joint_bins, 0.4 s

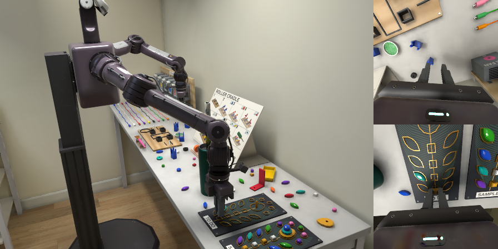R joints 50 81 -81 48 -63 15 61, 308 -711 838, -1 0 -100, -1 -100 0, 12. L joints 102 31 -126 79 -62 15 113, 559 224 918, 0 0 -100, 43 90 0, 28. Torso joints 779. Base. Camera -103 -1484 1460, 35 88 -33, 92 -39 -5

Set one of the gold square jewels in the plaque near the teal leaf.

127 129 128 130 129 128 129 1 128 128 128 128 128 128 128 65 128 128 128 128
